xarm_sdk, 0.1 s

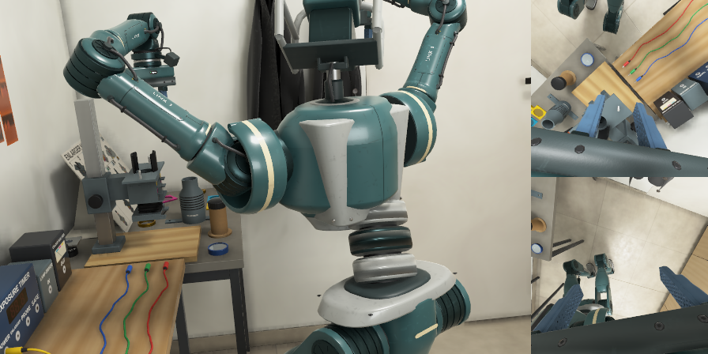R 334 -346 486, 0 0 -100, 0 -100 0, 110. L 384 248 385, -4 2 -100, -9 100 3, 42. Base. Camera -762 698 562, 81 -53 -27, -56 -82 -7
right.set_servo_cartesian([334.0, -345.5, 485.6, -179.9, -0.1, 0.1])
right.set_gripper_position(850)
left.set_servo_cartesian([384.2, 248.3, 384.7, 178.5, -2.1, -174.7])
left.set_gripper_position(321)
base.move(0.0, 0.0, 0.0)

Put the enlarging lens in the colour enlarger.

right.set_servo_cartesian([334.3, -345.0, 485.7, -180.0, 0.0, 0.1])
left.set_servo_cartesian([383.4, 268.4, 373.7, 178.5, -2.1, -165.2])
